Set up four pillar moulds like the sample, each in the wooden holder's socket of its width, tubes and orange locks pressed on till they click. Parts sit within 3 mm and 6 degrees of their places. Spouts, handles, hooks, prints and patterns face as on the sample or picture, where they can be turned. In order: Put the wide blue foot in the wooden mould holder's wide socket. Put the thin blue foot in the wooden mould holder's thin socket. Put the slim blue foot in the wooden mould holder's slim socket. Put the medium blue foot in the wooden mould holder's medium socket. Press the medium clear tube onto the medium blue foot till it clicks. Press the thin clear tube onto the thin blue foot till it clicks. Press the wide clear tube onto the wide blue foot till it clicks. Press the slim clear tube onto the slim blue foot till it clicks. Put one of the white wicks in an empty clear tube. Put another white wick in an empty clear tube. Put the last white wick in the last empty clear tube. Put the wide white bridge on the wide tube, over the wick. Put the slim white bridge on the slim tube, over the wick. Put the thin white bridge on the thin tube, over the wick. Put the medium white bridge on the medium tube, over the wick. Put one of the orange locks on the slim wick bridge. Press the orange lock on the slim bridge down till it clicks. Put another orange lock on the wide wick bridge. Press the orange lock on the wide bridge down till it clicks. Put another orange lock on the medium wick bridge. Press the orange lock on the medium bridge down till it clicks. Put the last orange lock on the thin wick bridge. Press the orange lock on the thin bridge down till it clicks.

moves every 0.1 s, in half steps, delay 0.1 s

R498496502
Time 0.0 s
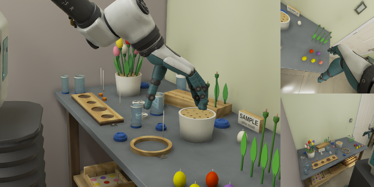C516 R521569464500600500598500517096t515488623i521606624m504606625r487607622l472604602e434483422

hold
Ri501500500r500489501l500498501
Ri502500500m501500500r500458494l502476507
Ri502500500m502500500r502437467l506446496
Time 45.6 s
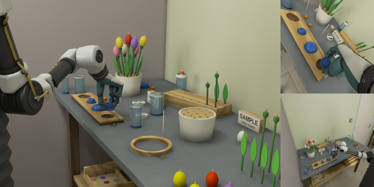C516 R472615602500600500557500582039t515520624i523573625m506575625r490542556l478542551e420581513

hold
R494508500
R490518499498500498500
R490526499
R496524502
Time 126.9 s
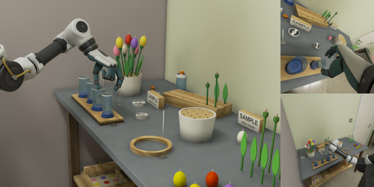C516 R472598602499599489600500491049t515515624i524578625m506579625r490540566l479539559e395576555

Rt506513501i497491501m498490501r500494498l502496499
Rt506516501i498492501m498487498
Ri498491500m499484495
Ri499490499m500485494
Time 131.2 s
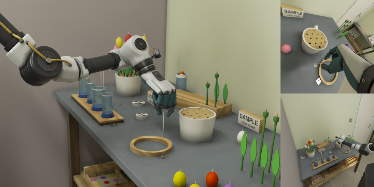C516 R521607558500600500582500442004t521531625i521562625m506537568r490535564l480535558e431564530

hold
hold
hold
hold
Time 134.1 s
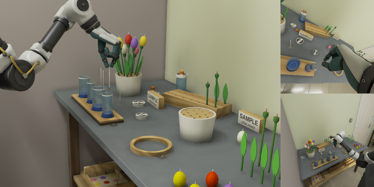C516 R474577599500600499599500515000t521538625i521555625m506537568r490535564l480535558e405575549

hold
hold
R498496502
hold
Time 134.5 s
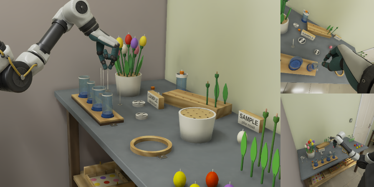C516 R473579600500600500599500517000t521538625i521555625m506537568r490535564l480535558e403576549

hold
hold
hold
hold
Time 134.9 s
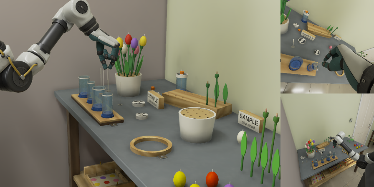C516 R473579600500600500599500517000t521538625i521555625m506537568r490535564l480535558e403576549

hold
hold
hold
hold
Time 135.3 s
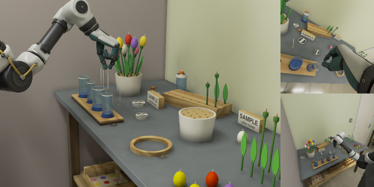C516 R473579600500600500599500517000t521538625i521555625m506537568r490535564l480535558e403576549

R496498500
R496500498
R494504498
R494508498
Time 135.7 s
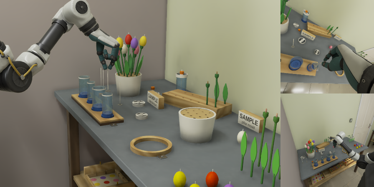C516 R473579600500600500599500517000t521538625i521555625m506537568r490535564l480535558e403576549

R494518500
R494526500
R494536500
R496542500
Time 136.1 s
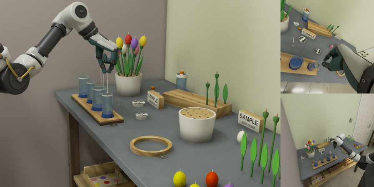C516 R472583600500600500599500517000t521538625i521555625m506537568r490535564l480535558e401577547

R498544500
R498546500
R496538500
R496530500
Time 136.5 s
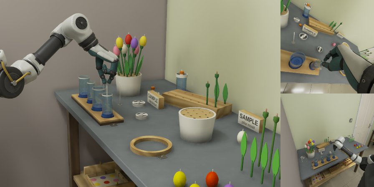C516 R472593600500600500599500517000t521538625i521555625m506537568r490535564l480535558e398579543

R498518500
R498508500
R498502500
hold
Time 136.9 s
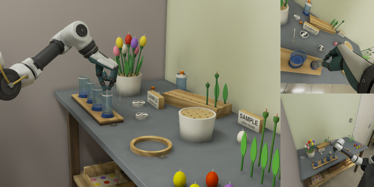C516 R472598600500600500599500517000t521538625i521555625m506537568r490535564l480535558e397580542

hold
hold
hold
R498498500
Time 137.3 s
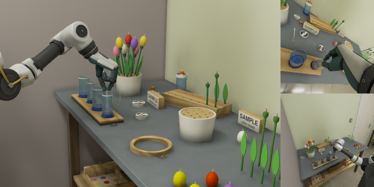C516 R472599600500600500599500517000t521538625i521555625m506537568r490535564l480535558e396580541

R498500502
hold
R498500502
R498502500
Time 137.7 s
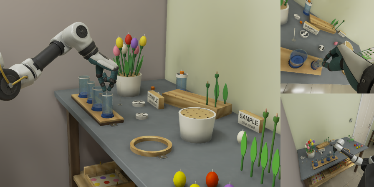C516 R472599600500600500599500517000t521538625i521555625m506537568r490535564l480535558e396580542

R498504500
R498502500
hold
R498498500
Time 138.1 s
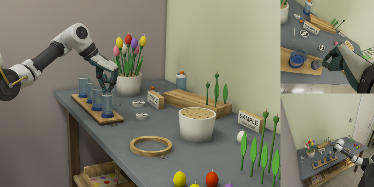C516 R472600600500600500599500517000t521538625i521555625m506537568r490535564l480535558e396580541

hold
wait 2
Rt500492499i500508500
hold
Ri500506500
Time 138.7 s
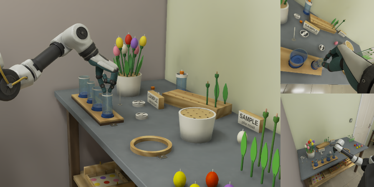C516 R472600600500600500599500517000t521535625i521558625m506537568r490535564l480535558e396580541

Rt500497500
hold
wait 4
R496486500
R496474500
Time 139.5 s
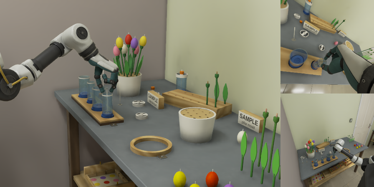C516 R472600600500600500599500517005t521530624i521562625m506537568r490535564l480535558e396580541

R498460502
R498454502
R498468500
R498486500
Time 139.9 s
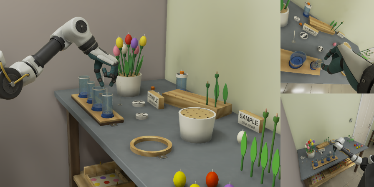C516 R472593600500600500599500517005t521530624i521562625m506537568r490535564l480535558e398579543

hold
hold
R502492520500496500500
R507486543500492500500
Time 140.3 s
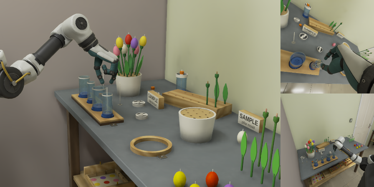C516 R472592600500600500598500517005t521530624i521562625m506537568r490535564l480535558e398579544

R510486569500490500500
R515492588498486500500
R518496596500484500500
R518502598500484498500
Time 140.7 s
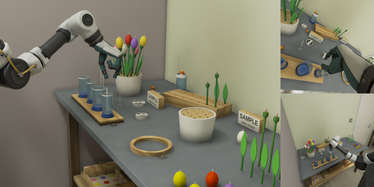C516 R475590615499600499597501526005t521530624i521562625m506537568r490535564l480535558e400575555

R518508598502484498500
R516512596502484498500
R515516586502486500500
R514520575502488500500
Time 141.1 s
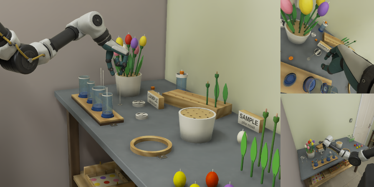C516 R480593636500600499593501537005t521530624i521562625m506537568r490535564l480535558e403566569

R508524553502492498500
R502526530500494498500
R499516510
R500502502
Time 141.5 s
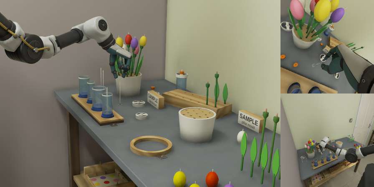C516 R482599646500600499591501543005t521530624i521562625m506537568r490535564l480535558e406559576

hold
hold
hold
R498516498
R500534498
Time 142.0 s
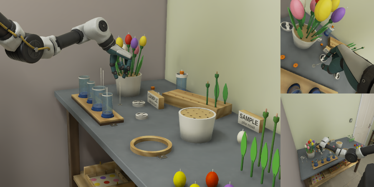C516 R482599646500600500591500542005t521530624i521562625m506537568r490535564l480535558e406559576

R498536498
R498524500
R496512500
hold
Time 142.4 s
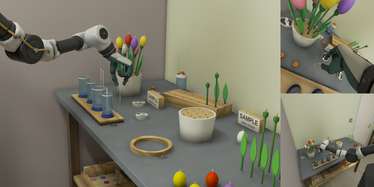C516 R482607646500600499591500542005t521530624i521562625m506537568r490535564l480535558e406559576

hold
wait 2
Rt500508500i500492499
hold
Ri500493499
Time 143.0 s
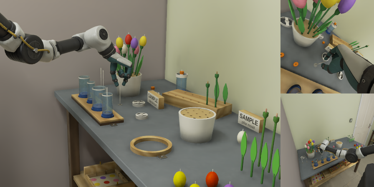C516 R482607646500600499591500542000t521534625i521558625m506537568r490535564l480535558e406559576

Rt500503500i500498501
Ri500500501
hold
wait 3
R498492500
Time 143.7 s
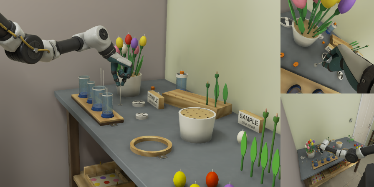C516 R482607646500600499591500542000t521538625i521554625m506537568r490535564l480535558e406559576

R496484498
R495470494
R489458489500498500500
R483444483500494500500
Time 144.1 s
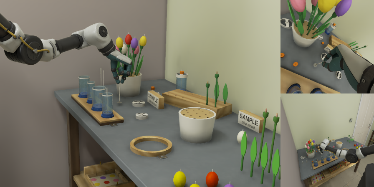C516 R482604646500600499591500542000t521538625i521555625m506537568r490535564l480535558e406560575

R478434474500492500500
R473426466500490500500
R469424459500488500500
R467426457500486500500
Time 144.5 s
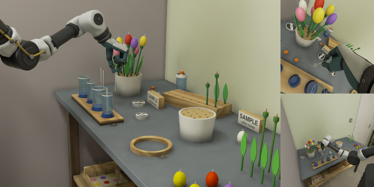C516 R477589639500600500588500548000t521538625i521555625m506537568r490535564l480535558e404564572

R466434455500486502500
R464446455500486502500
R464462455498486500500
R466480455498488500500
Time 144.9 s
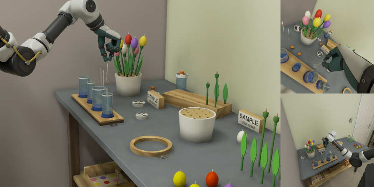C516 R470577630500600500582499557000t521538625i521555625m506537568r490535564l480535558e402568568

R469494459500488500500
R475506468500490502500
R480512476500494502500
R487510485498496500500
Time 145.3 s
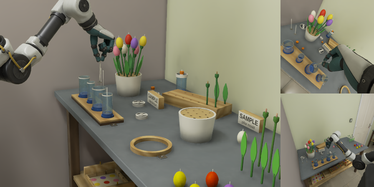C516 R465577622500600500578500563000t521538625i521555625m506537568r490535564l480535558e399572561

R493506493
hold
R496498500
hold
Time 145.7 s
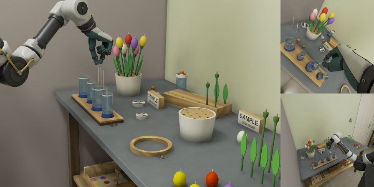C516 R464579621500600499577500564000t521538625i521555625m506537568r490535564l480535558e398574559

hold
hold
hold
hold
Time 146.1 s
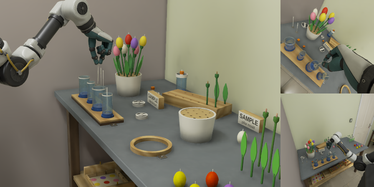C516 R463579621500600499577500564000t521538625i521555625m506537568r490535564l480535558e398574559

hold
hold
hold
R498502500502500500500
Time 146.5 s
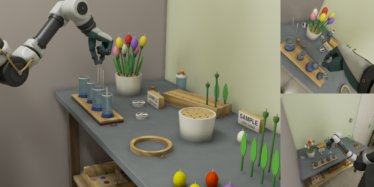C516 R464579621500600499577500564000t521538625i521555625m506537568r490535564l480535558e398574559

R498508500502500498500
R498518498502500496500
R498526498
R496538498502500498500
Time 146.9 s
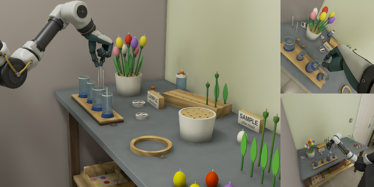C516 R464582621501600501577498564000t521538625i521555625m506537568r490535564l480535558e397575558

R498544500
R498548500502500498500
R498544500
R496538498
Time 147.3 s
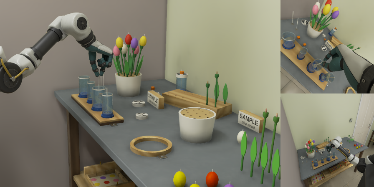C516 R464592621502600502577497564000t521538625i521555625m506537568r490535564l480535558e394577553

R496530500
R498518500
R498510500
hold
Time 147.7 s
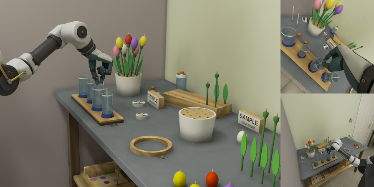C516 R464598621502600502577497564000t521538625i521555625m506537568r490535564l480535558e392579551

hold
hold
hold
hold
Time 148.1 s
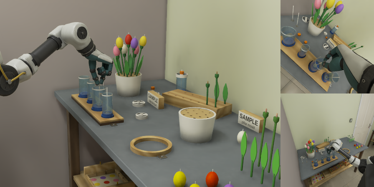C516 R464598621502600502577497564000t521538625i521555625m506537568r490535564l480535558e392579550

hold
hold
hold
hold
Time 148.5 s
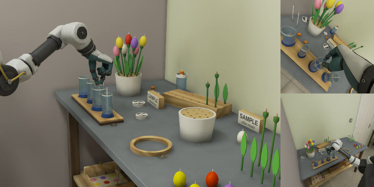C516 R464598621502600502577497564000t521538625i521555625m506537568r490535564l480535558e392579550

hold
hold
hold
hold
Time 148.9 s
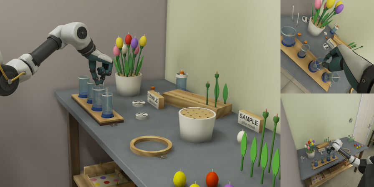C516 R464598621502600502577497564000t521538625i521555625m506537568r490535564l480535558e392579550

hold
R498498502
R498500502
R498500500
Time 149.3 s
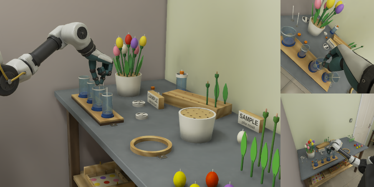C516 R464599621502600502577497564000t521538625i521555625m506537568r490535564l480535558e392579550

R498502500
R498502500
R498502500
R498502500
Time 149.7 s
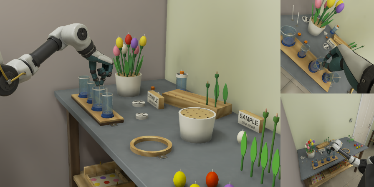C516 R464599621503600502577497564000t521538625i521555625m506537568r490535564l480535558e392579550

hold
R498500500
hold
hold
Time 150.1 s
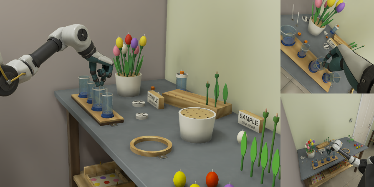C516 R464600621502600502577497564000t521538625i521555625m506537568r490535564l480535558e392579550

hold
Rt500492500i500508500
hold
Rt500494500i500506500
hold
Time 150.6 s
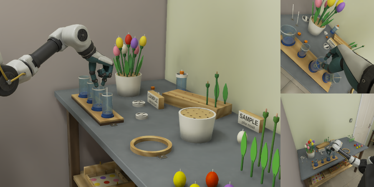C516 R464600621502600502577497564003t521532625i521561625m506537568r490535564l480535558e392579550

hold
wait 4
R496484500
R496472500
R498460500
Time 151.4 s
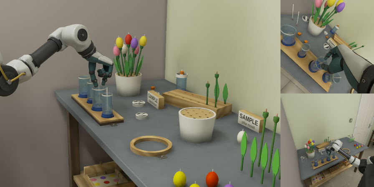C516 R464599621502600502577497564004t521531625i521562625m506537568r490535564l480535558e392579550

R498456500
R498468500
R498486500
hold
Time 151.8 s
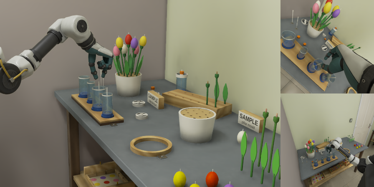C516 R464592621503600502577496564004t521531625i521562625m506537568r490535564l480535558e394578552

hold
R497478512500496500500
R498454524498494500500
R501428538498492500500
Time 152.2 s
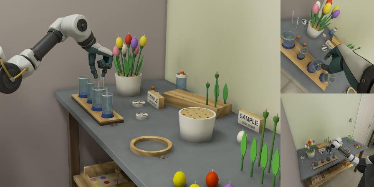C516 R464591622502600502576497565004t521531625i521562625m506537568r490535564l480535558e394577553

R502414548498490502500
R502406554500488502500
R500410554500488500500
R499428542500490500500
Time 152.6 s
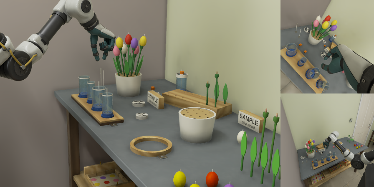C516 R465574631501600501571498570004t521531625i521562625m506537568r490535564l480535558e400569567

R500448530500492500500
R499474514
R496490504
R496496500
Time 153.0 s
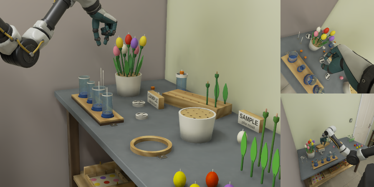C516 R465563638501600501567498574004t521531625i521562625m506537568r490535564l480535558e403562575

hold
hold
B505498506
B514496516
B524493528
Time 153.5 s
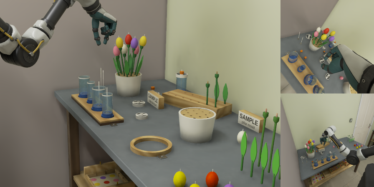C516 R465563639501600502567498574004t521531625i521562625m506537568r490535564l480535558e404562576

B532491536
B538490542
B540489544
B538489543
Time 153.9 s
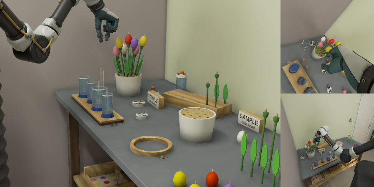C516 R466564661501600502559498581004t521531625i521562625m506537568r490535564l480535558e411562591

B535491540
B528493533
B520494523
B510497512
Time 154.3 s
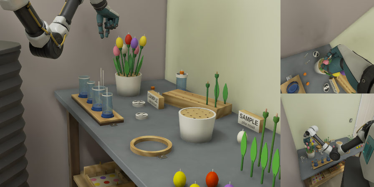C516 R463564687501600501549499587004t521531625i521562625m506537568r490535564l480535558e416562611

hold
hold
hold
hold
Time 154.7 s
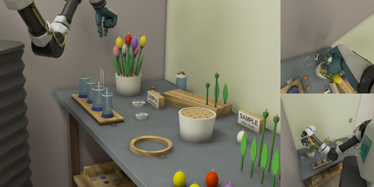C516 R461563690501600502547498588004t521531625i521562625m506537568r490535564l480535558e417562614

R502502506
hold
hold
hold
